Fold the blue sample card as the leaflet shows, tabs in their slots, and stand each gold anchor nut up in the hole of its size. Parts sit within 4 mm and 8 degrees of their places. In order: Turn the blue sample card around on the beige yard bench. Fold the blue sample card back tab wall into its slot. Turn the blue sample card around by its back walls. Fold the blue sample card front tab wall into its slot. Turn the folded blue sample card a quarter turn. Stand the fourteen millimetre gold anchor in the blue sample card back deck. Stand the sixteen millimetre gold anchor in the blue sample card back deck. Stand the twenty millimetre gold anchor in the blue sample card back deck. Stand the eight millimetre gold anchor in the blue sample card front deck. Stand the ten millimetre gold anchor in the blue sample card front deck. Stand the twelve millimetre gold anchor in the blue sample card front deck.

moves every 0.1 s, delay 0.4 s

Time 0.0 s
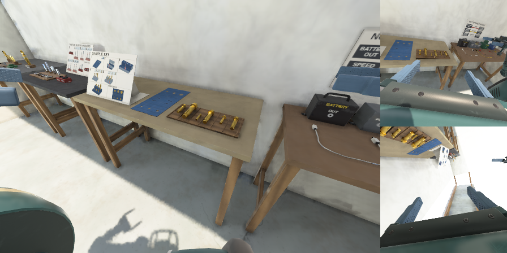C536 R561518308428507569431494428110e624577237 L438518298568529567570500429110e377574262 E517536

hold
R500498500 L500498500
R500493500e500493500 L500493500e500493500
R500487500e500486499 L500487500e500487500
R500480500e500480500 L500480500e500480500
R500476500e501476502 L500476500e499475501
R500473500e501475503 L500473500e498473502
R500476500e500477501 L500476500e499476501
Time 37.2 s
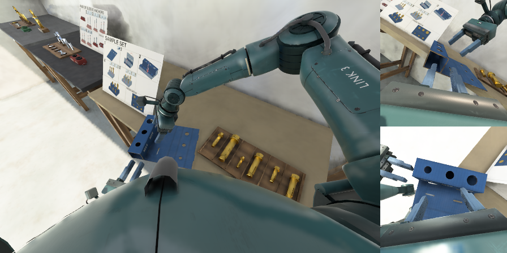C552 R465614330457590498472489595080e554529321 L451624303529500596592472472034e438600179 E491552

R492500503505482493500 L488478508493505482500
R492500503505482493500 L488480510492505482500
R492499502504482493500 L488481512492505482500
R492500502504482493500 L489481514492506482500
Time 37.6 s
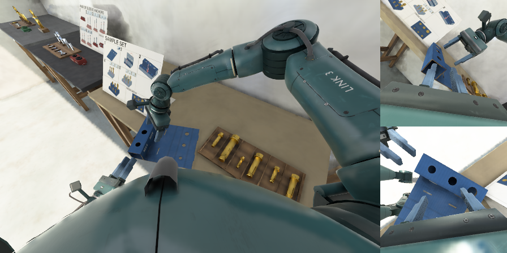C552 R461614331469595493444487582080e545532321 L445615304537500593577444470034e417596181 E491552

R492500503505482493500 L490483515492505483500
R491500503505482494500 L491485517491505483500
R492499503505482494500 L492486517491505483500
R492500503504482493500e475501491 L493487515490505483500
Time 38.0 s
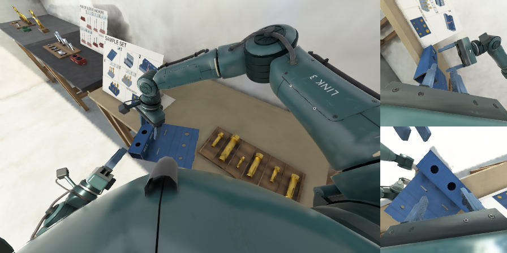C552 R458614332479597492426489566080e539533319 L441608308543500590560425472034e405592185 E491552

R492499504504482493500 L494490512490505483500
R492499503505483494500 L495492510490505484500
R493499503504485495500 L497494508490505485500
R495500502503491496500 L498496504494503490500
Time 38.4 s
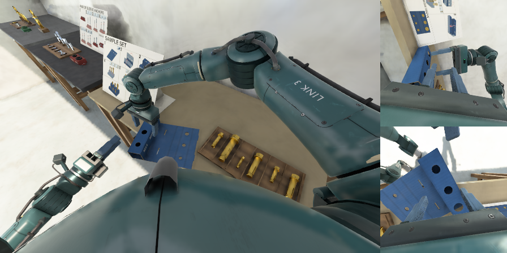C552 R455613333490599495410493544080e530535317 L437602315550500587537410479034e391587195 E491552

R498500501
L500500500500500500500
hold
hold
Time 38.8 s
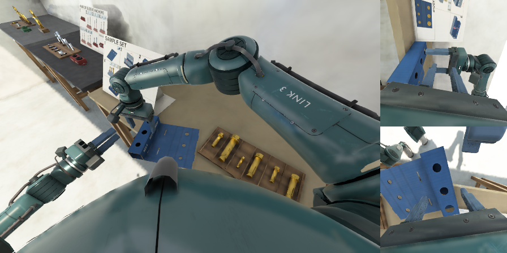C552 R452613334499600499402500522080e521536313 L436599319556500583514401491034e383581203 E491552

hold
R500508500500499500500
R500515500
R500520499
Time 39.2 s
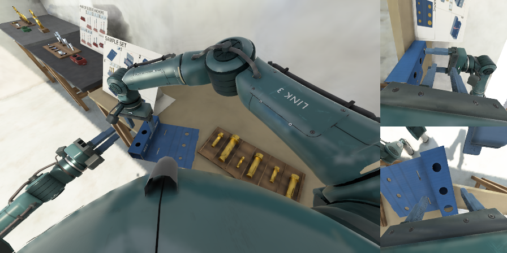C552 R452613335500600500402500521080e519536312 L435599319556500583513401491034e382581203 E491552

R500519500500499500500
R501518500
R501516500
R500510500
hold
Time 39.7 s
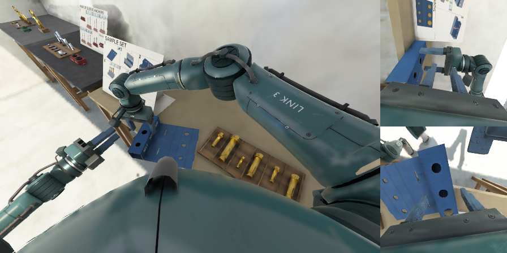C552 R452619334500600500402500520080e518541312 L435599319556500583513401491034e382581203 E491552

R500500500
R500500500500500500496
hold
R500500500
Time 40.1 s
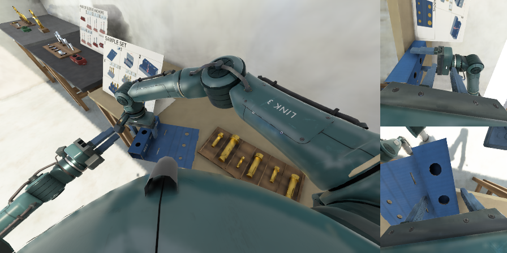C552 R452625334500600500402500520080e518544311 L435599319556500583513401491034e382581203 E491552

R500500500500500500496
hold
R500500500500500500496
hold
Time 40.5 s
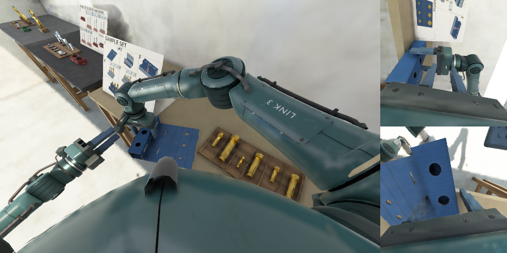C552 R452625334500600500402500520076e518544311 L435599319556500583513401491034e382581203 E491552

R500500500500500500496
hold
R500500500500500500496
hold
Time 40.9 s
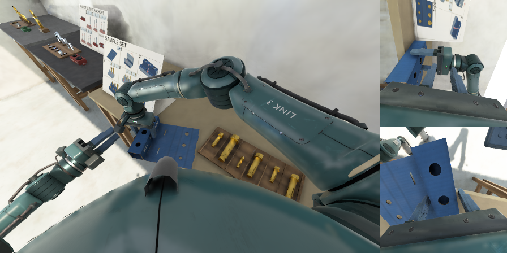C552 R452625334500600500402500519068e518544311 L435599319556500583513401491034e382581203 E491552

R500500500500500500496
hold
R500500500500500500496
hold
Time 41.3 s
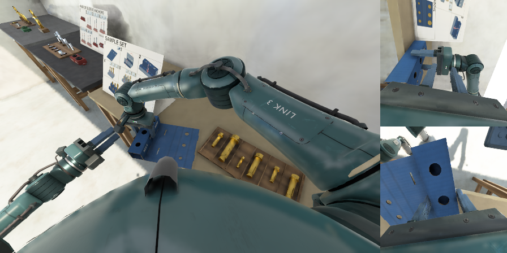C552 R452625334500600500402500519060e518544311 L435599319556500583513401491034e382581203 E491552

hold
R500500500500500500496
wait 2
R498490497500503500500 L500500500495500493500
R497480495500506500500 L500500500491500486500
R498479494500511500500 L500500499486500480500
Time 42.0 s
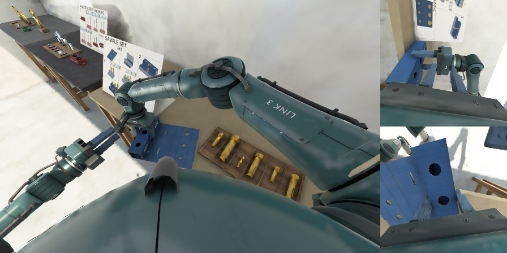C552 R452625334500600500402500519054e518544311 L435599319556500583513401491034e382581203 E491552

R500486493500515500500 L500500500483500476500
R502493493500518500500 L500500500482500474500
R505498493499519500500e505491503 L500500500482500474500e497496502
R509500493499519500500 L500500500482500474500e492490507
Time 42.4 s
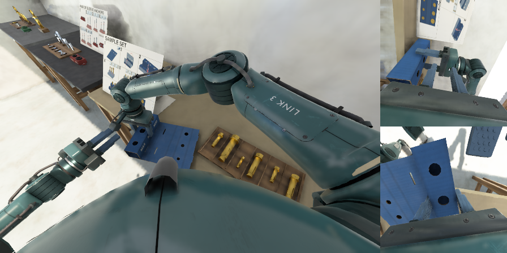C552 R451620333500600500403500525054e518541312 L435599319556500583500400500034e382580204 E491552

R513500492500519500500 L500500500482500474500
R518500491500519500500 L500500500482500474500
R523500491499519500500 L500499500483500474500
R528500489499519499500 L501500500482500473500
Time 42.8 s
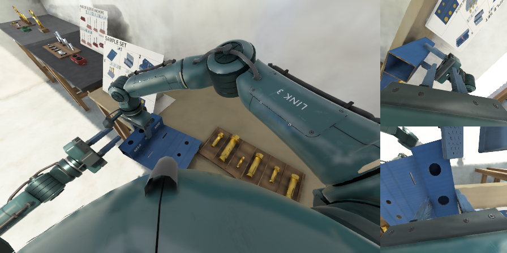C552 R453617330500600500415500552054e521536313 L436599319556500583460413527034e379577206 E491552

R532500488499519499500e525483507 L500501500482500473500
R534500488500519500500 L500500500482501474500
R535499488500519500500 L500499500482501474500
R534500487499519499500 L500500501482500474500
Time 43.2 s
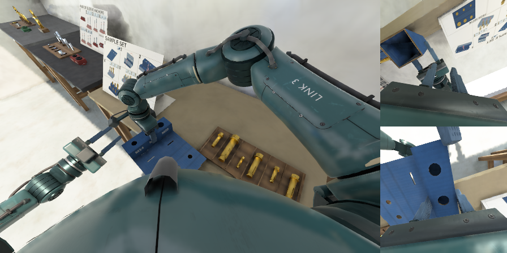C552 R462617326500600500432500574054e530531317 L436599318556500583431444546034e376573208 E491552

R534500487499519499500e524483501 L500501500482500474500
R535500487499519500500 L500500500482500474500
R535499488500519500500 L500499500482500474500
R532500489499517499500 L500499500482500474500
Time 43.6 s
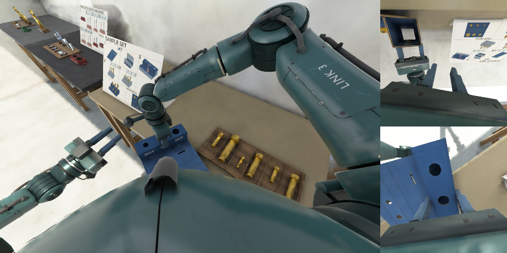C552 R474617322499600500452499588054e538526318 L436599318556500583419481555034e374570210 E491552

R526500490499516499500 L500501500482500474500
R516500494500519499500 L500501500482500473500
R506500498500523500500 L500500500482500473500
R501500500499530500500e496494498 L500500500482500474500
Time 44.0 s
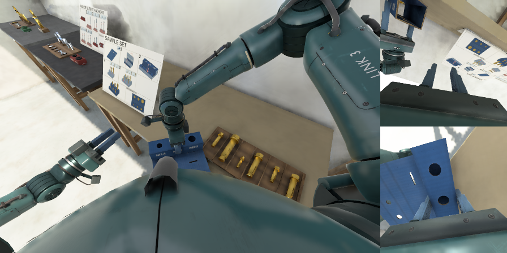C552 R490617316499600500480500598054e551518319 L435598319556500583422532553034e372566213 E491552

R500500500499536500500e496496499 L500500500482500474500
R499500500500540499500e503505502 L500500500482500474500
R500500499500541499500 L500500500482500474500
R500500500500541500500 L500500500482500473500
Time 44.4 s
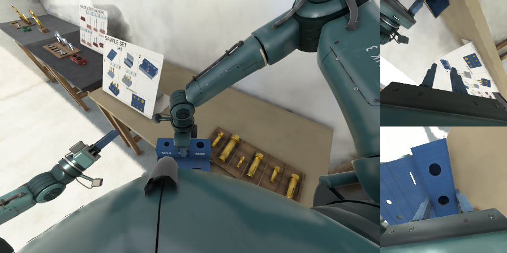C552 R494617315500600500507500600054e554517319 L435598319556500583439567541034e371565215 E491552

R500499500500540500500 L500499500483500474500
R500500500500540500500e496495498 L500500500485500478500
R500500500500541500500 L500500500488500483500
R500500500500541500500e502502501 L500500500493500490500
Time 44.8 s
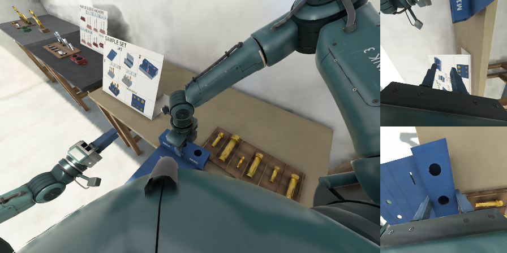C552 R494617314500600500560500580054e554518319 L435599318556500583470593520034e370563216 E491552

R499500500500540500500
R500500500499541500500
R500500500499540500500
R500500500500534500500
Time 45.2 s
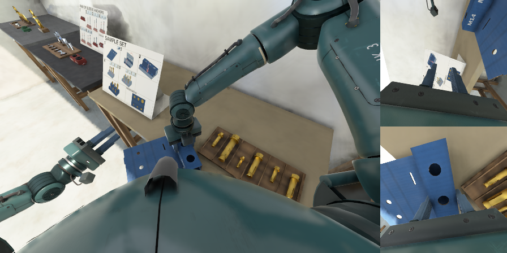C552 R495617314500600500594500534054e553516318 L435598318556500583499600500034e370561218 E491552

R500501501500527500500 L500502500
R500503507500522500500 L501512502
R499505513500519500500e502508502 L502523503
R499510512500514500500e505516504 L502531503
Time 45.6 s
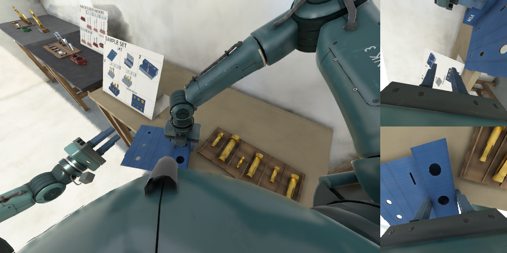C552 R494617315500600500596500472054e553517318 L436599318556500583500600500034e370562218 E491552

R500514508500509500500e502517504 L502533503
R500517504e499514503 L503531503
R500516501e500516503 L503527503
R500511500e501512502 L501516502500500500500
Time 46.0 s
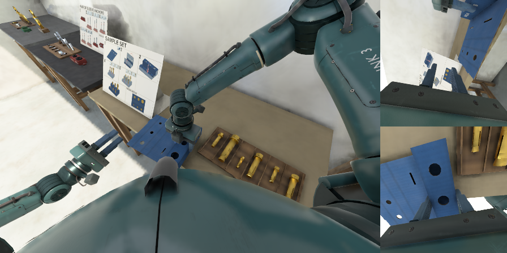C552 R494619318500600500586500448054e553518319 L436605319556500583500600500034e371565218 E491552

Re502505501
R501503500500500500500
hold
hold
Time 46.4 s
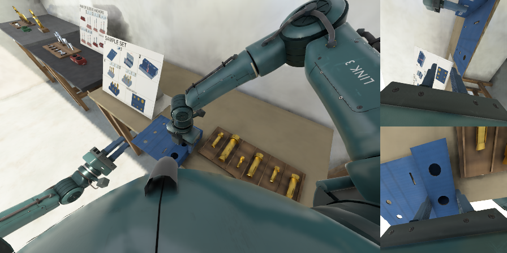C552 R494625319500600500583500444055e554525321 L437617321556500583500600500034e375575221 E491552

hold
L498512503
L495525506
L495532509
L497532511
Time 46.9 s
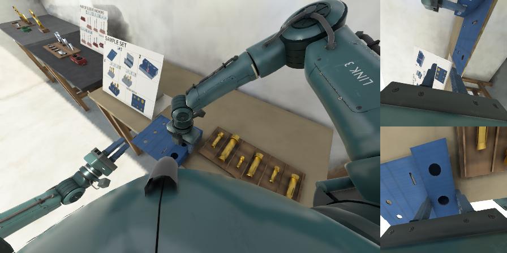C552 R494625320500600500583500444054e554526321 L437617321556500583500600500034e375575221 E491552

L503523515
L509512519
L513505520500500500500
L513503518
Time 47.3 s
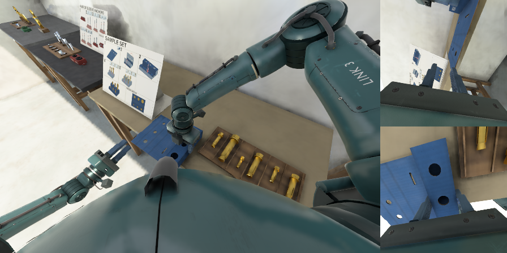C552 R494625319500600500583500444054e554526321 L436625323556500583500600500034e378580224 E491552

L508501512
hold
hold
L500500500500500500466
